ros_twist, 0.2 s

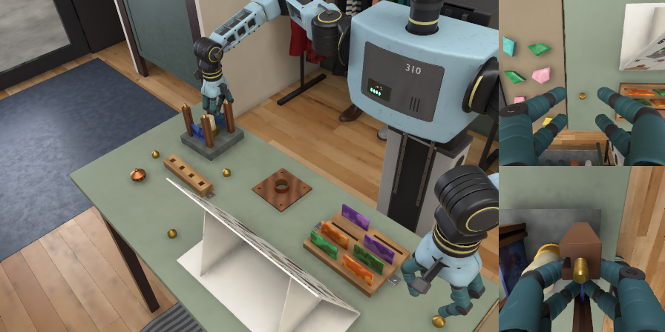R 259 -533 88, 0 0 -100, -100 -6 0, 0, tips 19 -7 130, 19 8 131, -19 8 131, -19 -7 131. L 476 322 252, 0 0 -100, 0 -100 0, 34, tips 19 25 131, 19 -25 131, -19 -25 131, -19 25 131. Base. Camera 902 434 895, -45 -59 -67, -74 67 -10

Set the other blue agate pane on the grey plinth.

right_twist: {linear: {x: 0.001, y: 0.000, z: -0.005}, angular: {x: 0.00, y: 0.00, z: 0.00}}
right_gripper: {position: 0.000}
right_thumb: {thumb_x: 0.000, thumb_y: 0.000, thumb_z: 0.000}
right_index: {index_x: 0.000, index_y: 0.000, index_z: 0.000}
right_middle: {middle_x: 0.000, middle_y: 0.000, middle_z: 0.000}
right_ring: {ring_x: 0.000, ring_y: 0.000, ring_z: 0.000}
left_twist: {linear: {x: 0.000, y: 0.000, z: 0.000}, angular: {x: 0.00, y: 0.00, z: 0.00}}
left_gripper: {position: 0.034}
left_thumb: {thumb_x: 0.000, thumb_y: 0.000, thumb_z: 0.000}
left_index: {index_x: 0.000, index_y: 0.000, index_z: 0.000}
left_middle: {middle_x: 0.000, middle_y: 0.000, middle_z: 0.000}
left_ring: {ring_x: 0.000, ring_y: 0.000, ring_z: 0.000}
cmd_vel: {linear: {x: 0.000, y: 0.000}, angular: {z: 0.00}}
